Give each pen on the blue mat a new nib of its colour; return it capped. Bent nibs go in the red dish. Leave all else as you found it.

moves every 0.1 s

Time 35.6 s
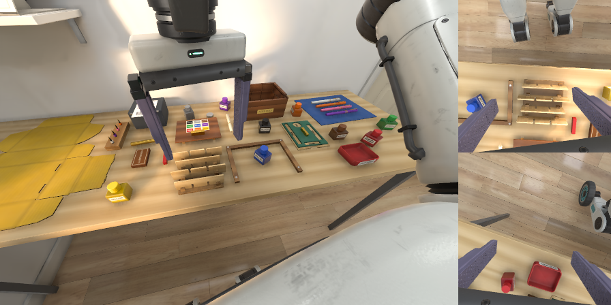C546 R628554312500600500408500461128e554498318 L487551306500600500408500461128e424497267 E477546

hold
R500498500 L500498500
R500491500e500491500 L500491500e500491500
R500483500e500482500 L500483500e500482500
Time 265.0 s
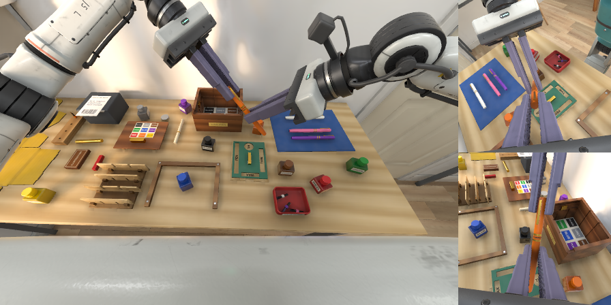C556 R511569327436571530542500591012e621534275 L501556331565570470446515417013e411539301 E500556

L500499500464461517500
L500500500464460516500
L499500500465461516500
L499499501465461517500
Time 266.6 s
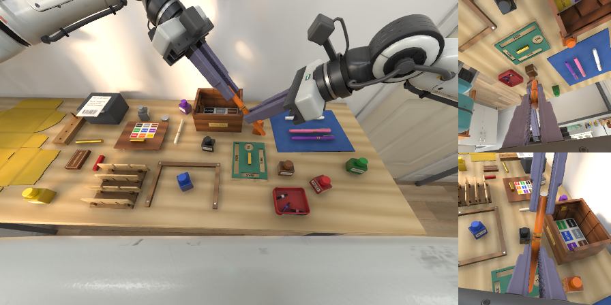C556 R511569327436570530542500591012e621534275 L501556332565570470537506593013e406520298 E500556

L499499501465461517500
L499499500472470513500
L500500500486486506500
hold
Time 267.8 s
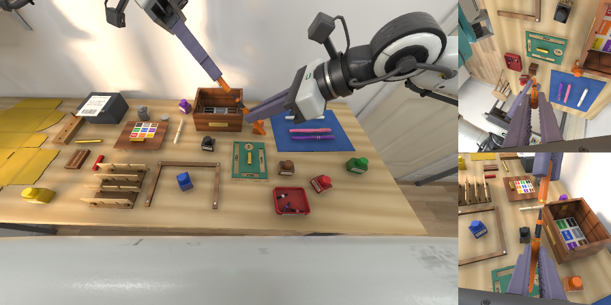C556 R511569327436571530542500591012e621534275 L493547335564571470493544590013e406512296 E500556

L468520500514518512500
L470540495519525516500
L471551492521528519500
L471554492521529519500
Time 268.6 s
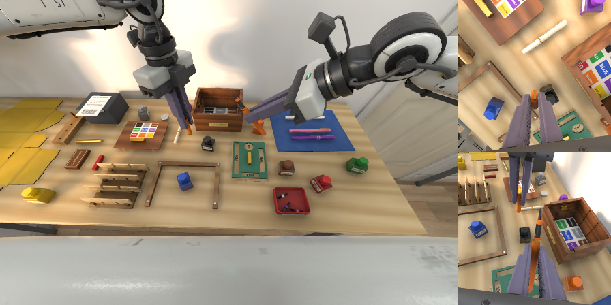C556 R511569327436571530542500591012e621534275 L466585332504600496553501585013e401512293 E500556

L492545499505507505500e499511503
L498536500e500511503
L500525500
L501514500
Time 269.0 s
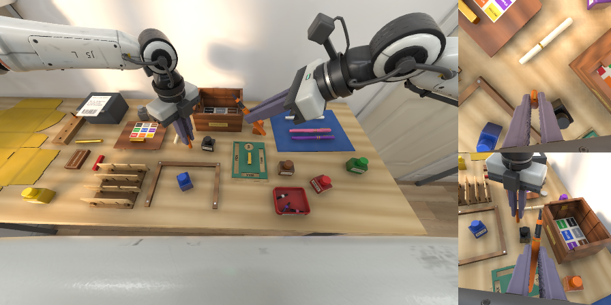C556 R511569327436571530542500591012e621534275 L464600331500600500559500581013e401517295 E500556

L500507500
L500503500
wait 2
L500499500500500500513
hold
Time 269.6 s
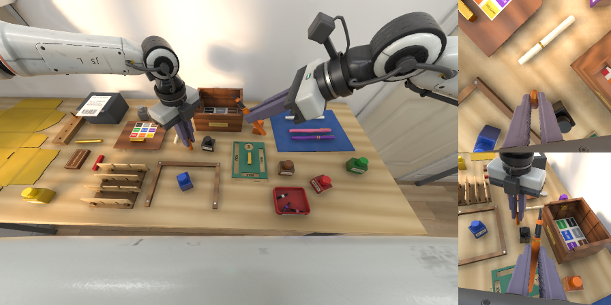C556 R511569327436571530542500591012e621534275 L465603331500600500558500581013e402518295 E500556

hold
hold
hold
hold
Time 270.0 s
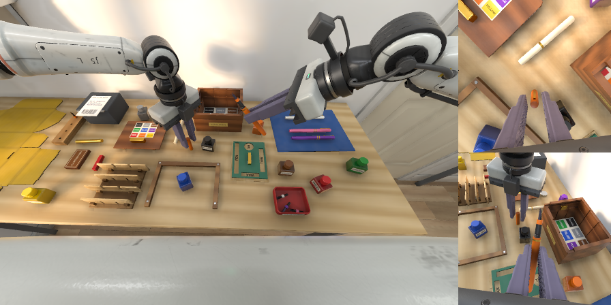C556 R511569327436571530542500591012e621534275 L465603331500600500558500581026e401517295 E500556

L500499500
L500490500
L500480500
L500469500
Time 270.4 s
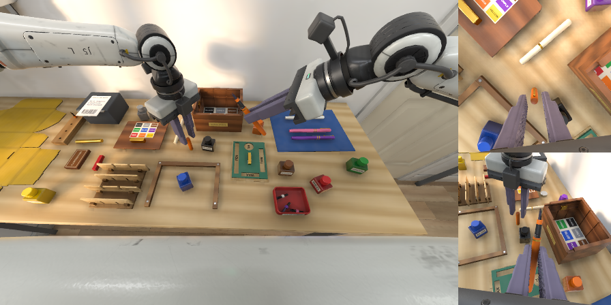C556 R511569327436571530542500591012e621534275 L464597331500600500558500581026e401516294 E500556

L500461500
L502453500500501499500
L505449501500503496500
L514449502499508490500
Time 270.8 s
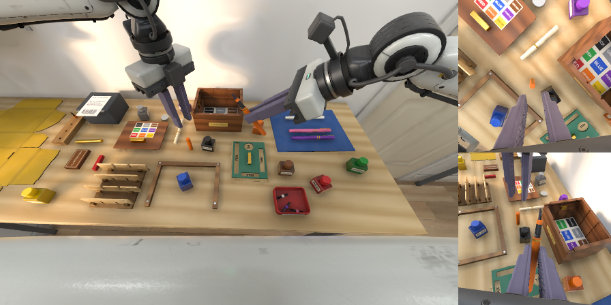C556 R511569327436571530542500591012e621534275 L465579332503600500560498580026e400508292 E500556

L524452503497514482500
L532460504497519476500
L537467505497521473500
L539471505496522471500
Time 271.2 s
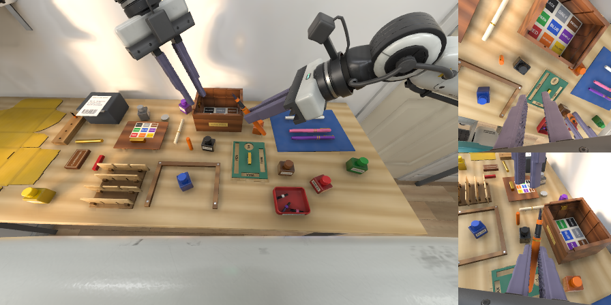C556 R511569327436571530542500591012e621534275 L478560333534594492575479563026e399511292 E500556

L538475503496522471500
L538482501497520473500
L538489498498517477500
L532503495499510486500
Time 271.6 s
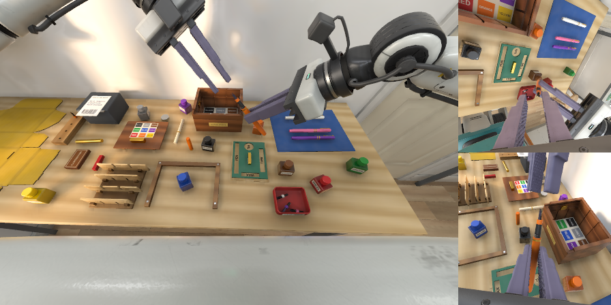C556 R511569327436571530542500591012e621534275 L497552333563572471576449540026e405521298 E500556

L523515492e505509504
L517518492500500499500
L513515494
L508509497
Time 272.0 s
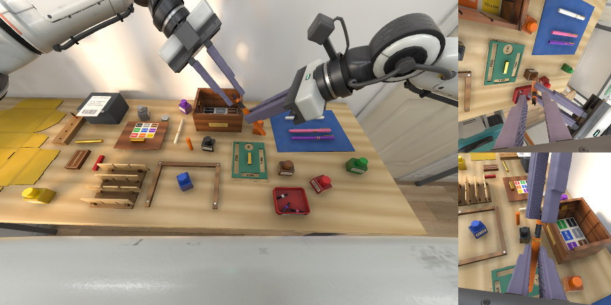C556 R511569327436571530542500591012e621534275 L504559330564571470576447539026e407524299 E500556

hold
L500500499
hold
hold
L500500501500500500474
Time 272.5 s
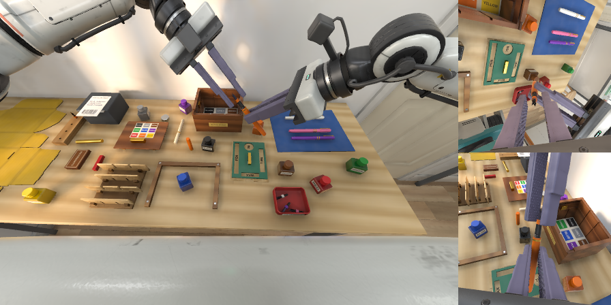C556 R511569327436571530542500591012e621534275 L504559330564571470576447539026e407525299 E500556

hold
L500500500
hold
hold
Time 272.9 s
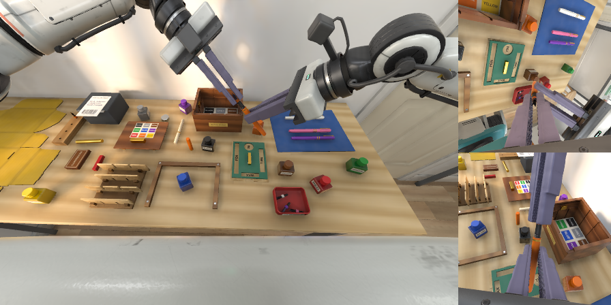C556 R511569327436571530542500591012e621534275 L504559330564571470576447539009e407525299 E500556

hold
L499499500
L494494502
L489488505
L483482508
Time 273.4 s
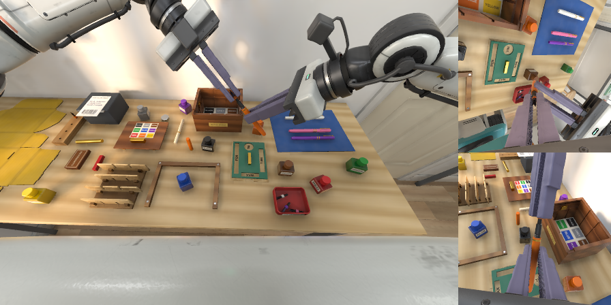C556 R511569327436571530542500591012e621534275 L503557331564571471575447539008e407524299 E500556

R501500500 L484482506501501501500
R508500503 L496490494505502503500
R516500507 L512502480510503505500
R527500510 L523512471512504506500
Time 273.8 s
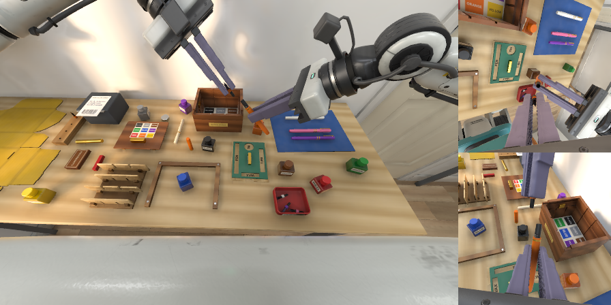C556 R515569328436571530542500591012e623534272 L500553329561575475579448533008e405520297 E500556

R533500513 L528517467513505506500
R529500512 L531519466513505506500
R521500508 L531519466513505507500
R511500504 L530519467513504507500
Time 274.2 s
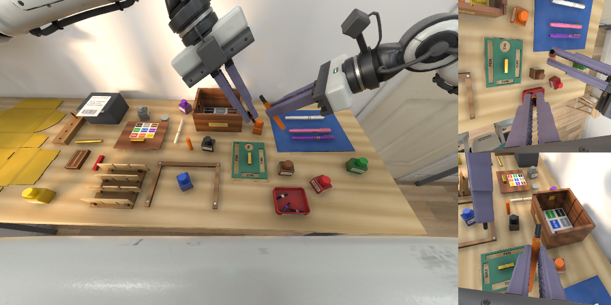C556 R527569333436571530542500591012e627535266 L513561314551585486586451517008e409515298 E500556

L530518467513504506500
L530518467513505506500
L530518467513505506500
L531519467512504506500e545475499
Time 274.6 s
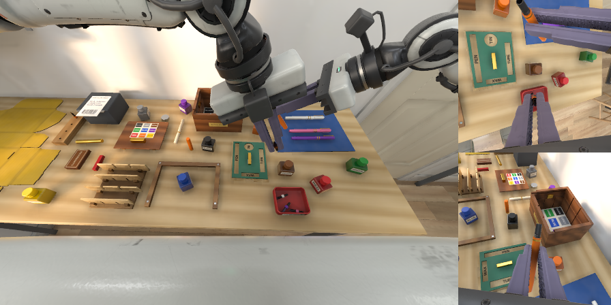C556 R528569333436571530542500591012e627535265 L526569300542591501591458501008e423506300 E500556

L530522468512504506500
L527527471512504506500
L524532474510504505500
L516540482507503503500
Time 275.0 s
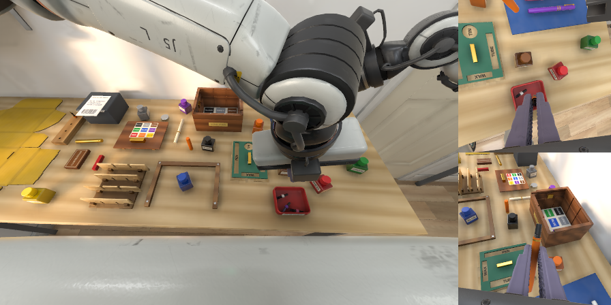C556 R527569333436571530542500591012e627535266 L538580287534593515594468489008e446498298 E500556

L509545490504501501500
R500500501 L503545496
L501542499
L500533500
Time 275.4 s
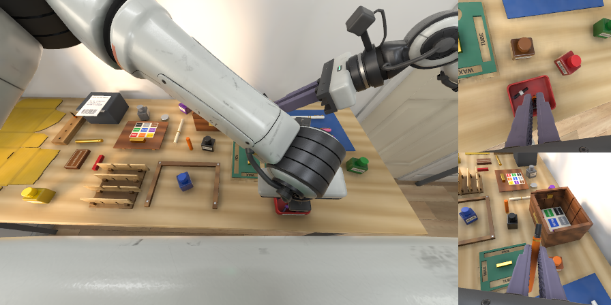C556 R528569334436571530542500591012e627535266 L541597284533593518594469487008e456505299 E500556

L500524500
L499513500
hold
hold
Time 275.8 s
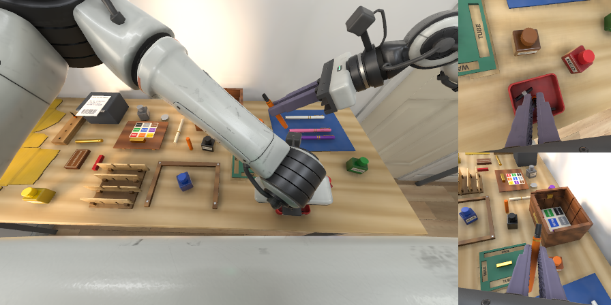C556 R528569334436571530542500591012e627535266 L541606284533593518594469487008e458509300 E500556

hold
L500499501500500500518
hold
L500500500
Le502497499
